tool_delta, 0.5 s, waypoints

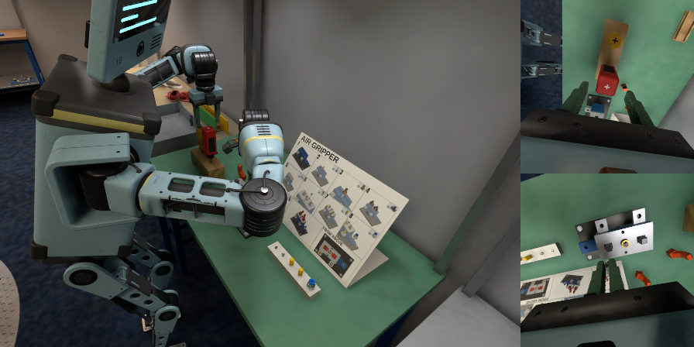R -6 566 748, -2 100 -1, -54 0 84, 8. L -180 472 982, -1 100 0, 84 1 54, 66. Base. Camera 1578, 2 58 81, 100 -3 0

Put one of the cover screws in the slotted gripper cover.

R494545531500500500492 L500500500500500500500 B500500500
